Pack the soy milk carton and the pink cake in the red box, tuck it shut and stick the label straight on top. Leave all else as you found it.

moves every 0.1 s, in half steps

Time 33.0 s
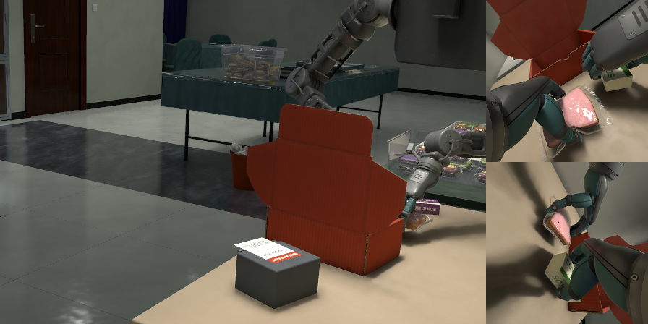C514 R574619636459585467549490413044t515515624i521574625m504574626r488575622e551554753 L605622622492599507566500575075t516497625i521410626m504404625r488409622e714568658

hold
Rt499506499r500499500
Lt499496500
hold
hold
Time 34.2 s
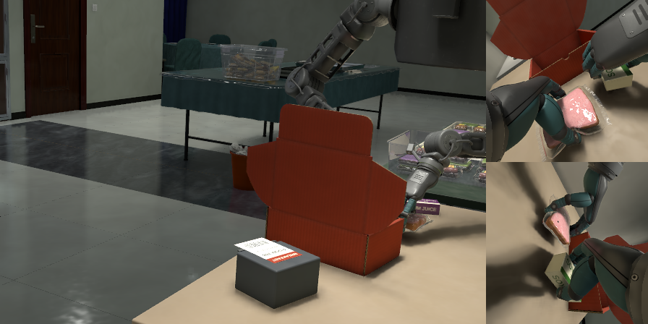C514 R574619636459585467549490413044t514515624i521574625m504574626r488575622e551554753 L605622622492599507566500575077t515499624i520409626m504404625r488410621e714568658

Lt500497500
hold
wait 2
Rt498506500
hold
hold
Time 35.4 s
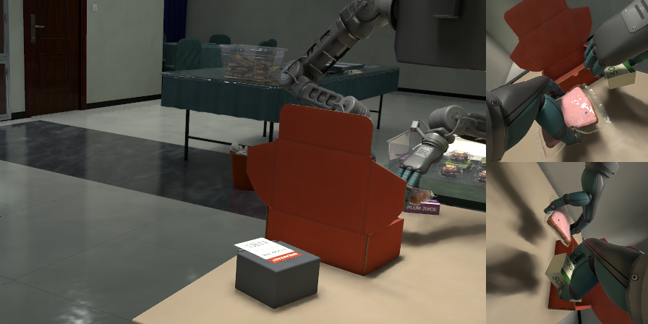C514 R573602635459585466549489414044t513515625i521574625m504574626r488575622e544549754 L605606621489599504566504575075t516498624i520411625m504405625r488410621e715568657

R474436474497492503500 L482444474490498509500
R460448457497488503500 L464456456488498510500m500501500e471510473
R449458442496482501500 L447460441489496512500r500503500e459514445
R439472428498478501500 L435470427491496511500t499495500e448512430
R435482421499476502500 L427480423492496509500t499496500e436510431
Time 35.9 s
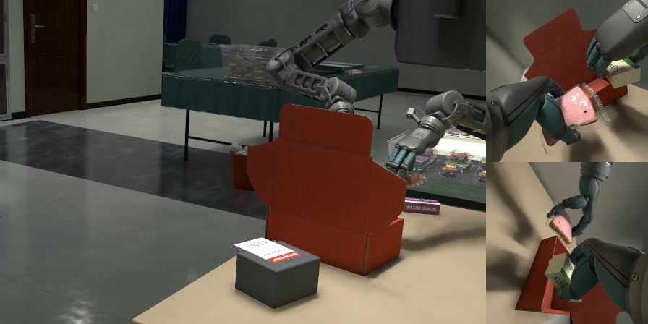C514 R562588623462582458561488422044t513515625i521574625m504574626r488575622e533541745 L594592608479598494563518576072t516496624i520412625m504406625r488411621e707570647

R440494424501478502500t501506499 L424494425497498503500i501502500e428504419
R444506431502480499500 L422504427504498499500t500497500e423496416
R450516436501482498500 L425516428508498493500e421486411
R456524442502484499500 L427526436510498491500t500497500e424476412
R465536452504486499500 L440536447510498491500i500502500e438474423
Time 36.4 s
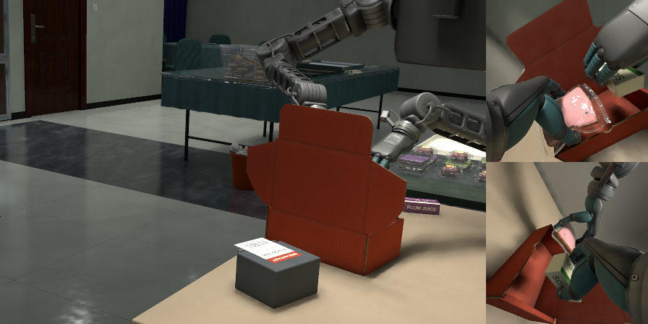C514 R549590605469583453574489433044t514515624i521574625m504574626r488575622e525531727 L575595589482598496562514577074t516498624i521411625m504406625r488411621e687568626

R472546460504488499500 L455544461510500493500e453474439
R481564472503492497500 L470558476510500493500t500496500e466478456
R489580483 L480570487510500491500e472484475
R497596490502498499500 L486584496508500493500e479486477
R499600496502498499500 L490592501507500496500r500503500e481492487
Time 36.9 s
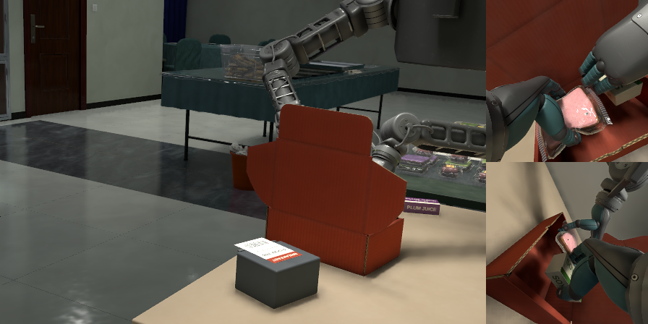C514 R544608598474584453578489438044t514515624i521574625m504574626r488575622e528534716 L567611583490599505562502578075t516498624i521411625m504406625r488411621e678563615

R501588498t501507499i500496499m500497499 L497582497503500497500
R500568500 L498564501
R498548501 L498546501
R500534500 L500532500
R501516498 L500516500500500500500
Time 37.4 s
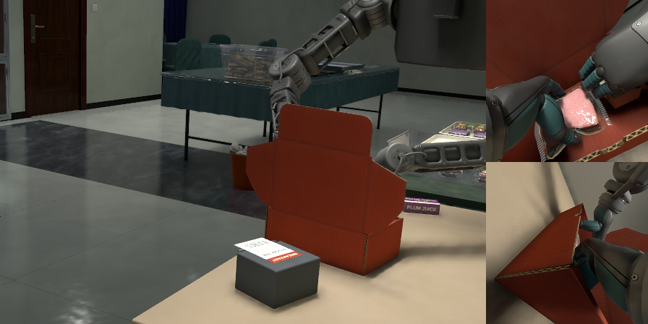C514 R544625598475585453578489438043t515515624i521573625m504574625r488575622e536543712 L567627583491599507562500578075t516498624i521411625m504406625r488412621e675563616

R500506500i500496500r500499500
Rt500504500i500500501m500501500r500502500 Lt499502500i500496500m500496500r500496501
R498500501502500499500t500498500i500506500m500506500r500506500 Lt499511499i500487499m500489499r500488500
Rt500494500i500510500m500510500r500510500 Lt500517497i500482497m500484498r500482498
Ri500510499m500509499 Lt500515497i500484497m500486498r500484497
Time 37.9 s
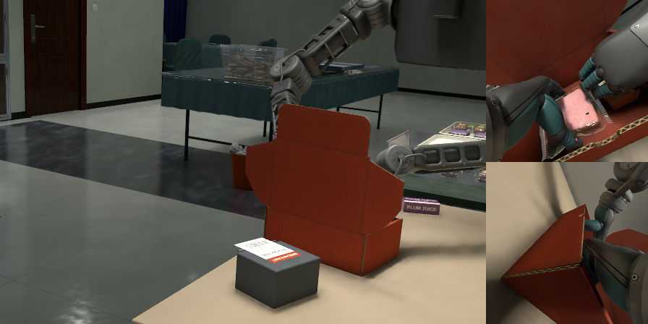C514 R544626598475585454578490438050t515514624i521578625m504579626r488580622e536544711 L567627583491599506562500578096t515509623i521398624m504397624r488400621e675563616

Rt500495500i500506500m500505500 Lt500510497i500489497r500486497
Rm500502500 Lt500504499i500496499m500498500r500493499
Rt500498500 Lt500499500i500501500r500498500
Lr500502501
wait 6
Ri501501500
Rt501500500
hold
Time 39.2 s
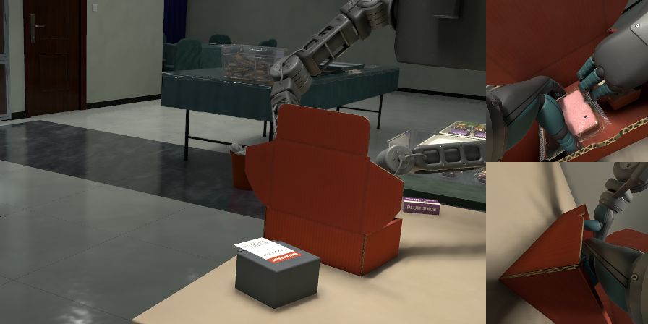C514 R544625598475585454578490438061t515509624i521584625m504585625r488585622e536544711 L567627583491599507562500578096t515516621i521390622m504390623r488389620e675563616

Ri500501500
hold
hold
hold
Rt500501501
Ri499501500
hold
Rt500500499
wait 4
Rt499499500
Ri501501500
hold
Ri501500500
Rt500500501
hold
hold
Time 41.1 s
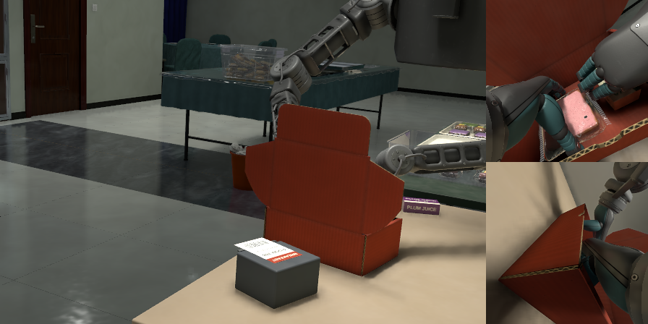C514 R544625598475585454578490438060t515509625i521584625m504585625r488585622e536544711 L567627583491599507562500578096t515516621i521390622m504390623r488389620e675563616

Ri499500500
Rt500500499
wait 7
Ri501501500
hold
hold
R500486500 L500492500
R500466500e476472505 L500478500
